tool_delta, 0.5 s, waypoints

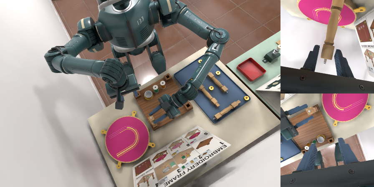R -167 635 261, 0 100 0, -96 0 -27, 48. L -85 811 211, -81 41 -42, 46 0 -89, 35. Base. Camera 982, -17 91 38, 98 18 0

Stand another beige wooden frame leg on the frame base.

R500500500500500500500 L534512395471534480505 B500500500
